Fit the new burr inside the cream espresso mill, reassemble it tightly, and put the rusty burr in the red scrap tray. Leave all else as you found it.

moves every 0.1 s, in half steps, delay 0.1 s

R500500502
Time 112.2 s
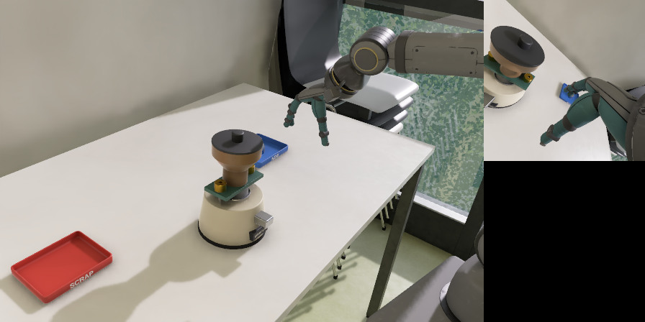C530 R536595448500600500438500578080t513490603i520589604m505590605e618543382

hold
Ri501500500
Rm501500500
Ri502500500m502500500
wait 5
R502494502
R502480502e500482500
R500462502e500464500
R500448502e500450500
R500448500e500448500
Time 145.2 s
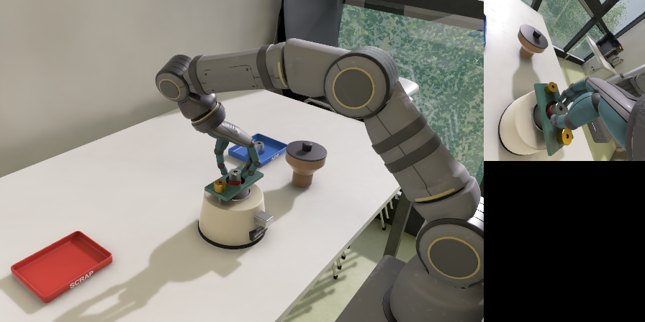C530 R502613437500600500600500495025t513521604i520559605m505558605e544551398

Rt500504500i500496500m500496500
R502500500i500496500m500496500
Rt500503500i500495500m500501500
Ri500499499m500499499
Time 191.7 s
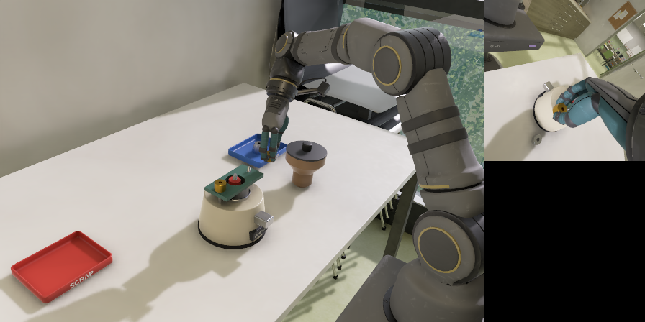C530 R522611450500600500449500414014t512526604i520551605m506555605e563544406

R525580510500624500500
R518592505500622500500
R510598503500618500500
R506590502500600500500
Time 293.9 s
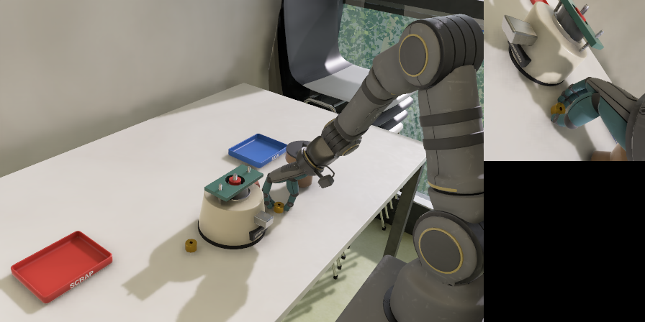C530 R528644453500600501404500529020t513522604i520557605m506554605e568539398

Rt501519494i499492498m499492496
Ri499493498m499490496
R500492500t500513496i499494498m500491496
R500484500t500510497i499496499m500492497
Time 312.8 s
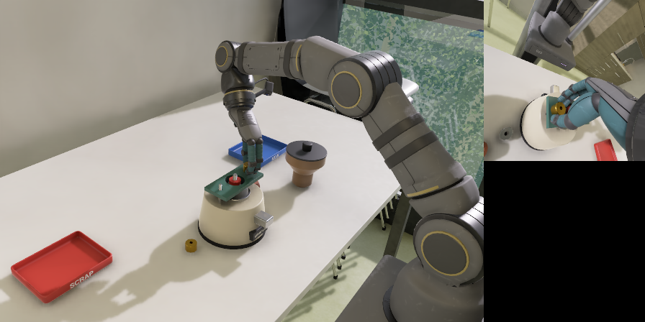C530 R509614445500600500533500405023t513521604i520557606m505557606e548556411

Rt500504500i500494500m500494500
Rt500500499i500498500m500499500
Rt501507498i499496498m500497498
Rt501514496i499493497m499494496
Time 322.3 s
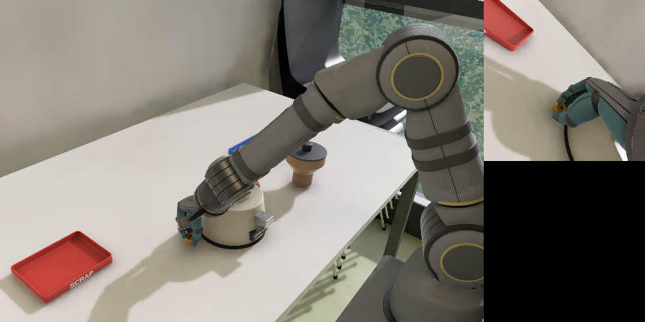C530 R483640417500600500446500584015t513527604i520554605m505555605e554539381

R500478502500494500500
R500452502500488500500
R500416502500480500500
R502390502500472500500
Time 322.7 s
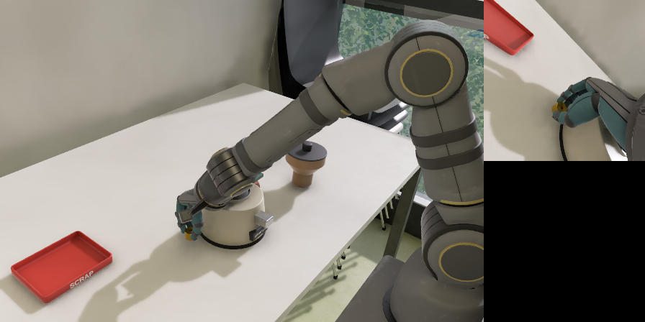C530 R483633417500600500441500581015t513527604i520554605m505555605e559537381

R502370502500464500500
R502368502500456500500
R506390504500444500500
R509418509498432498500
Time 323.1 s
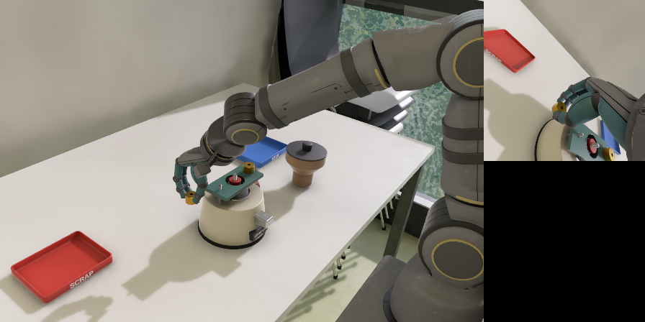C530 R483611418500600500423500563015t513527604i520554605m505555605e572533377

R509438511500426500500
R511456513500418500500
R511472511500410502500
R513484515500402502500
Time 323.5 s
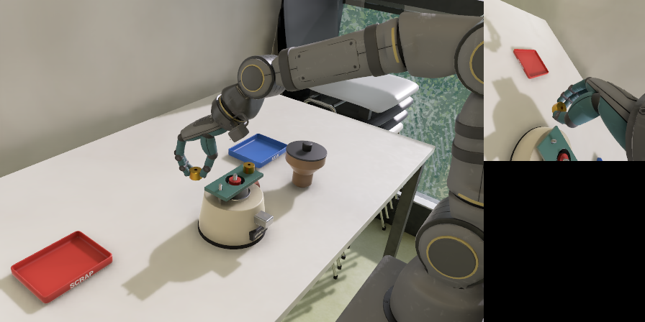C530 R486602420501600500402501520015t513527604i520554605m505555605e575532378

R515492517498390502500t500515495i499491497
R519496519498380502500
R521498520500372502500
R523500520500370502500
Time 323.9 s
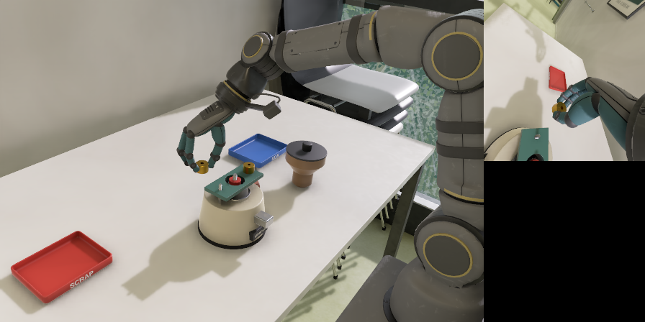C530 R488601422500600500408500461015t513527604i520554605m505555605e570534384

R525502520500370500500
R525504520500370498500
R523508520500370498500
R521514518500372498500
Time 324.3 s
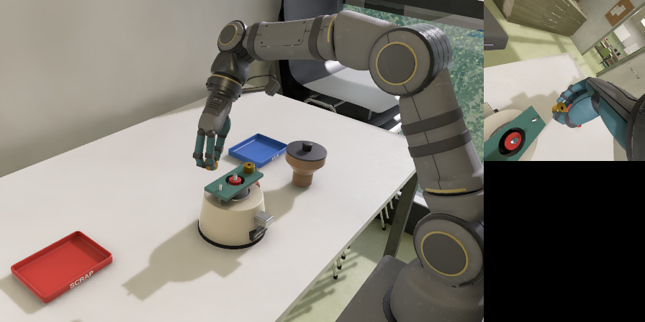C530 R493601426499600500473500404015t513526604i520553605m505555605e556545401

R517526515500372498500
R513536511500380498500
R508538507500406498500
R504532502500436498500
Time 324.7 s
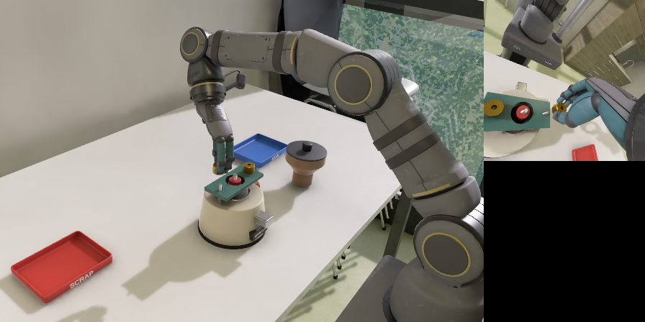C530 R495607428500600499544500410015t512526604i520553605m505555605e545555407

R502522500500464500500
R502512502500480500500
R502506502502490500500
hold
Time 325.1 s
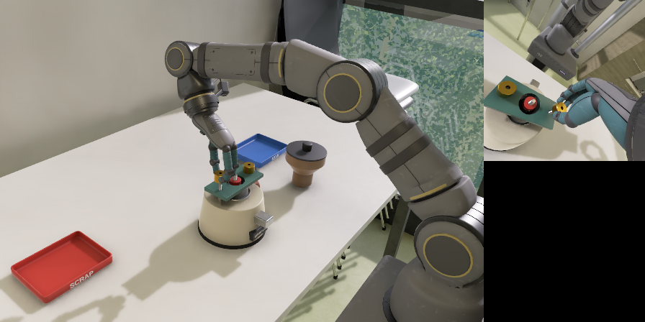C530 R495610428500600499559500419015t512526604i520553605m505555605e543557407

R500502500502498500500
hold
hold
hold
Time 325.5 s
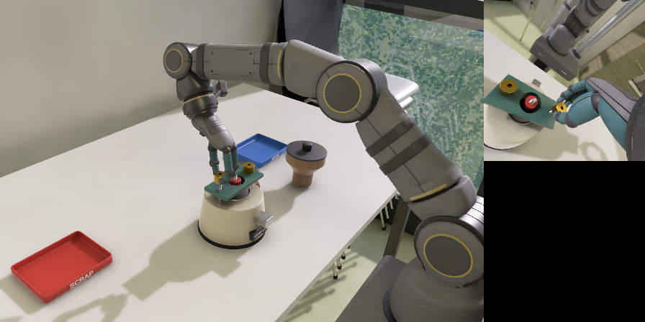C530 R495610428500600500560500420015t512526604i520553605m505555605e543557406

hold
R502502500
R504508502
R502512502
R502514502
R500514500500498498500
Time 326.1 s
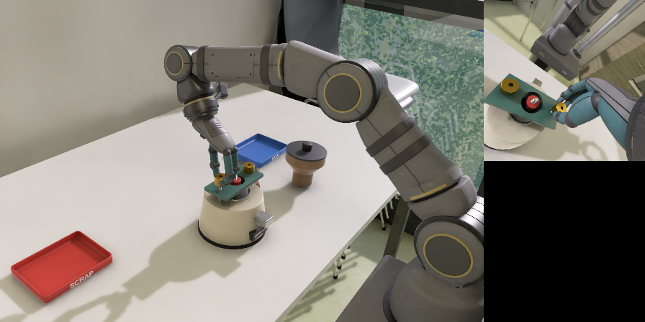C530 R495612428500600500560500420015t512526604i520553605m505555605e543557407

R502514500
R500510500
Rt502515495i498493498
hold
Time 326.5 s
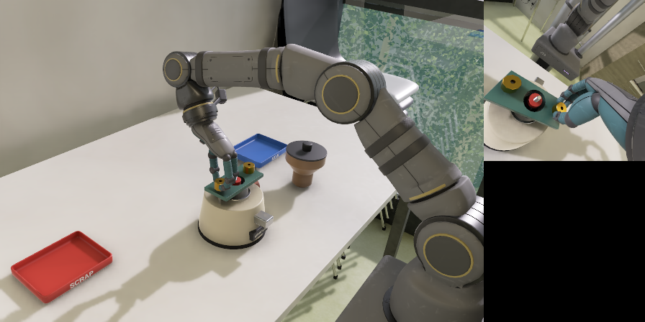C530 R495614428501600500560500420015t512526604i520553605m505555605e543558407

hold
hold
R502500500500546502500
R502500500500590502500
R504500500500622500500
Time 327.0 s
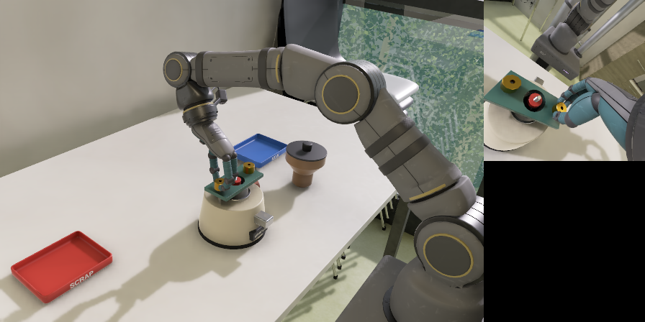C530 R496614428500600501549500413015t513526604i519554605m505555605e546555407

R502500498498630500500
R502500498498632500500
R502500498500632500500
R500500498500630500500
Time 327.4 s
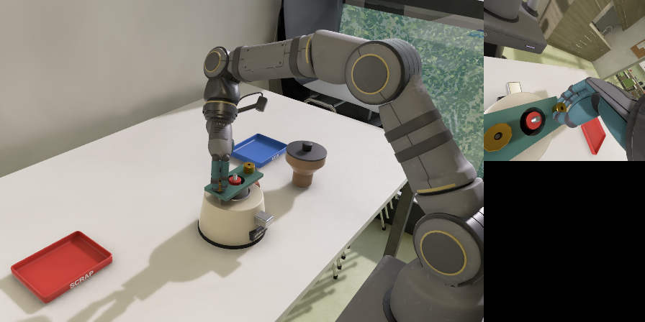C530 R496614428500600500482500402015t513526604i519553605m505555605e555548405

R500500498500630500500
R500500498500630500500
R498500498500630500500
R498500498500630500500
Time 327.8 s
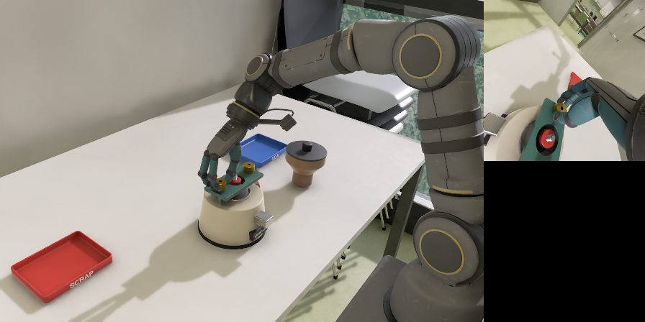C530 R496614428500600500416500445015t513526604i519553605m505555605e566537393

R498500498500628500500
R500500500502608500500
R500500500502588500500
R498500500502572500500
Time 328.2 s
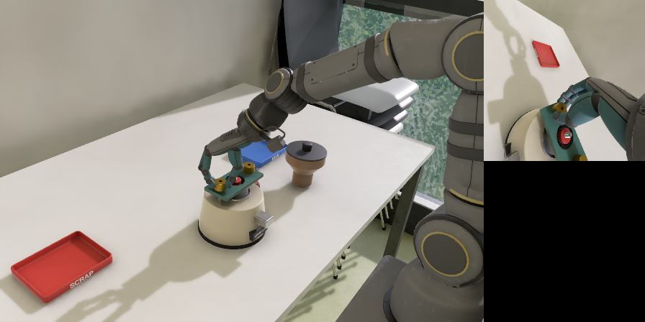C530 R496614427500600499403500526015t513527604i519554605m504555605e576532378

R498500500500566500500
R498500500500564500500
R498500500500566500500
R498500502502566498500
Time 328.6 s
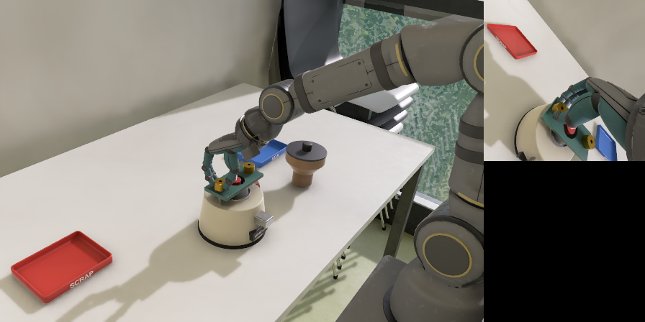C530 R496614427499600499422500563015t512527604i519554605m504555605e577532376

R498500502502574498500
R498500502502594498500m501490496
R498500504502614498500
R498500504502626498500
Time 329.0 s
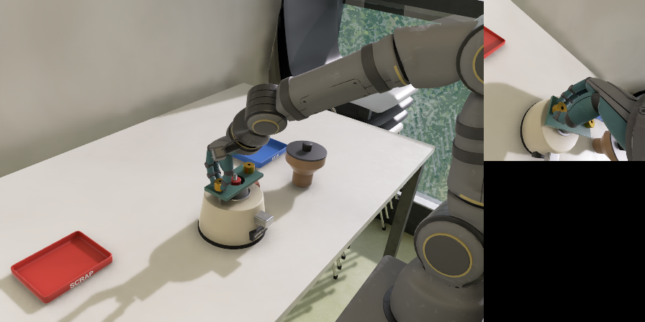C530 R495614427499600499462501592015t512527604i519554605m505556605e572533378

R498500504502632498500
R498500504502632498500
R498500506502632498500
R500500504502632498500
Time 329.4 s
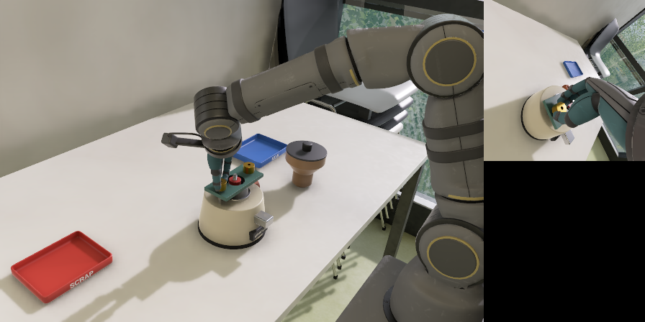C530 R495614427499600500539501592015t513527604i519554605m506555605e556539387

R500500504500632498500
R502500504500632498500
R502500504498622498500
R502498502498596498500
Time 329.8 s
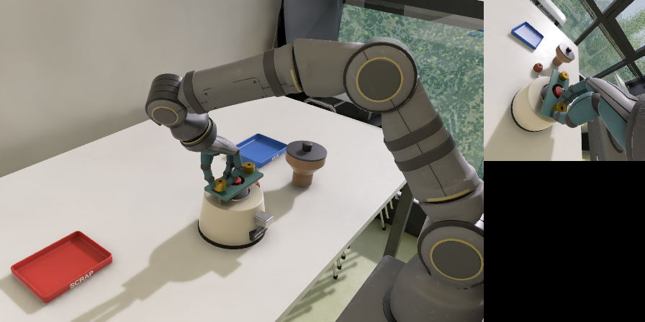C530 R495614428499600501594501535015t512526604i519554605m506555605e543549394

R502500502498562498500t502510497i500496499m499493498
R500500502500524498500t500502500i500499500m500498500
R500498502500486500500t500499500i500501500m500501500
R500500502500438500500t500499500i499502500m500501500
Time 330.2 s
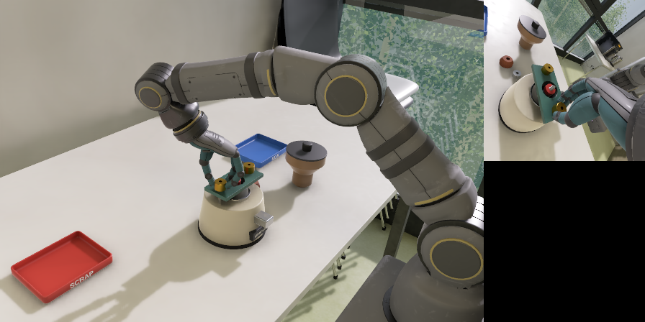C530 R495614428500600500600500500016t512526604i520554605m506556605e540553396

R502500500500400500500t500498500i499502500m500502500
R502500500500378500500t500498500i500503500m500502500
R502498498500372500500t499496500i500504500m501504500
R502498500500370500500
